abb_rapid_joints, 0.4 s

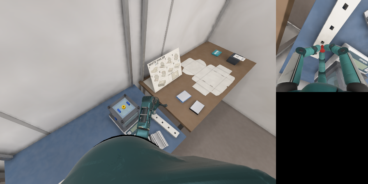R joints 29 15 82 -23 -63 -143, 450 -252 68, 0 0 -100, -47 88 0, 11, tips 0 -13 152, 13 7 152, -12 7 152. Torso joints 840. Base. Camera 100 -23 876, 56 -18 -81, -30 -95 0
MoveAbsJ [29.3,14.7,81.9,-23.0,-63.1,-142.8], vmax, fine, tool0;
g_MoveTo 10.7;
Set_thumb [0.0,-12.6,151.9];
Set_index [12.7,7.3,152.0];
Set_middle [-11.8,6.8,151.9];
Set_torso [840.3];
Set_base [0.0,0.0,0.0];

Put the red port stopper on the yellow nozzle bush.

MoveAbsJ [23.5,16.9,97.3,-22.2,-80.9,-147.0], vmax, fine, tool0;
g_MoveTo 0.0;
Set_thumb [0.0,-2.7,146.9];
Set_index [-0.4,-0.2,144.6];
Set_middle [1.0,-0.5,144.1];
Set_base [-0.2,0.0,0.0];
